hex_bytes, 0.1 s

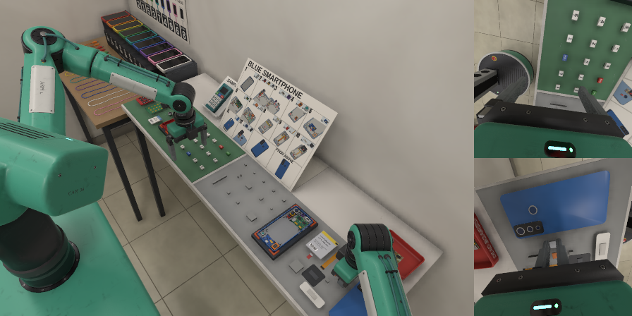R 293 827 360, -1 100 1, -80 0 -60, 14. L -158 753 780, 0 100 0, 79 0 62, 110. Base. Camera 839, 1 71 70, 100 -1 0

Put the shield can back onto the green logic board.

7F98097C1800800800E31800800800800800800000800800800
